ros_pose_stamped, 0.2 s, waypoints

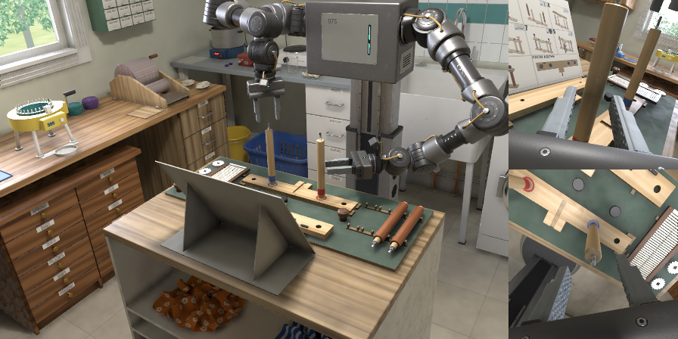R 512 -95 278, 0 0 -100, 72 -69 0, 52. L 492 118 137, 59 -81 -1, -81 -59 1, 39. Base. Camera 1664 754 826, -69 -56 -46, -59 80 -8
right_pose: {position: {x: 0.5120, y: -0.0952, z: 0.2777}, orientation: {x: -0.920, y: -0.391, z: -0.002, w: 0.001}}
right_gripper: {position: 0.0520}
left_pose: {position: {x: 0.4922, y: 0.1180, z: 0.1369}, orientation: {x: 0.636, y: -0.320, z: 0.625, w: 0.320}}
left_gripper: {position: 0.0387}
base: {forward: 0.0000, left: 0.0000, turn_left: 0.000}

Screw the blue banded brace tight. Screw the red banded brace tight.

right_pose: {position: {x: 0.5116, y: -0.0950, z: 0.2780}, orientation: {x: -0.920, y: -0.391, z: -0.002, w: 0.001}}
left_pose: {position: {x: 0.4801, y: 0.1363, z: 0.1516}, orientation: {x: 0.669, y: -0.310, z: 0.601, w: 0.307}}
left_gripper: {position: 0.0517}
